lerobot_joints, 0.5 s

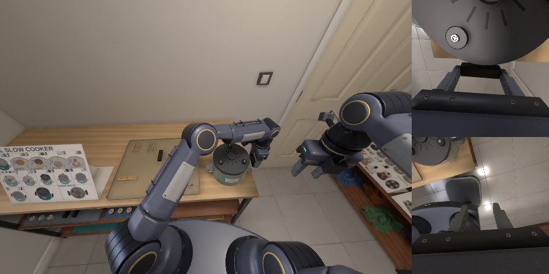R joints -8 -15 4 107 -18 92 12, 279 -264 1221, 0 1 -100, 0 -100 -1, 48. L joints -35 74 23 51 -37 76 157, 483 -201 979, 0 1 -100, 99 13 0, 75. Torso joints 580. Base. Camera 51 7 1593, 67 8 -74, 11 -99 0
{"right_j1.pos": -7.8, "right_j2.pos": -15.5, "right_j3.pos": 3.7, "right_j4.pos": 107.0, "right_j5.pos": -18.4, "right_j6.pos": 92.1, "right_j7.pos": 11.5, "right_grip.pos": 44, "left_j1.pos": -34.5, "left_j2.pos": 74.3, "left_j3.pos": 22.5, "left_j4.pos": 50.7, "left_j5.pos": -37.4, "left_j6.pos": 76.1, "left_j7.pos": 156.9, "left_grip.pos": 68, "t1.pos": 579.5, "forward.pos": 0.0, "left.pos": 0.0, "turn_left.pos": 0.0}

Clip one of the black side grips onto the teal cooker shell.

{"right_j1.pos": -7.8, "right_j2.pos": -15.5, "right_j3.pos": 3.7, "right_j4.pos": 107.0, "right_j5.pos": -18.4, "right_j6.pos": 92.1, "right_j7.pos": 11.6, "right_grip.pos": 44, "left_j1.pos": -33.3, "left_j2.pos": 76.8, "left_j3.pos": 20.9, "left_j4.pos": 53.8, "left_j5.pos": -37.8, "left_j6.pos": 70.0, "left_j7.pos": 157.7, "left_grip.pos": 55, "t1.pos": 579.6, "forward.pos": 0.0, "left.pos": -0.2, "turn_left.pos": 0.0}
